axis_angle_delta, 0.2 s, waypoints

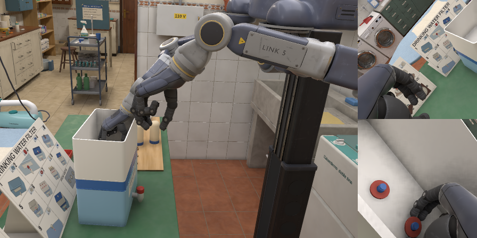R 520 -119 196, -6 -8 -99, 99 13 -7, 32, tips 15 22 124, 24 68 124, 6 71 125, -10 42 57, -22 41 52. L 390 325 471, 0 -1 -100, -94 35 0, 20, tips 15 -30 124, 24 -65 126, 6 -65 126, -10 -40 66, -21 -39 59. Base. Camera 418 972 740, -11 -92 -37, -99 10 6

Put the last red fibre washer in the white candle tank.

right position: 0.1 0.0 0.7; rotation: -0.69 0.64 -0.34 0.2; gripper: 3.5; thumb: 0.0 0.0 0.0; index: 0.1 0.6 0.1; middle: 0.0 0.0 0.0; ring: 0.0 0.0 0.0; little: 0.1 -0.1 0.0
left position: 0.1 0.0 0.0; rotation: 0.61 0.79 0.02 0.1; gripper: 2.0; thumb: 0.0 0.0 0.0; index: 0.0 0.0 0.0; middle: 0.0 0.0 0.0; little: 0.0 0.0 0.0
base: 0.0 0.0 0.0
